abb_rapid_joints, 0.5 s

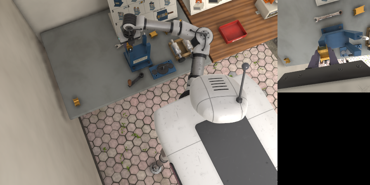R joints 41 100 -80 102 -79 94 -117, 731 111 209, 3 6 -100, 0 -100 -6, 29. Torso joints 649. Base. Camera -6 351 1587, 31 -12 -94, -39 -92 -1
MoveAbsJ [40.6,99.5,-79.7,102.0,-78.6,94.0,-116.6], vmax, fine, tool0;
g_MoveTo 28.8;
Set_torso [649.1];
Set_base [0.0,0.0,0.0];

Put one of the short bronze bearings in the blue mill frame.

MoveAbsJ [38.8,100.1,-81.0,100.6,-78.2,95.5,-116.4], vmax, fine, tool0;
g_MoveTo 0.2;
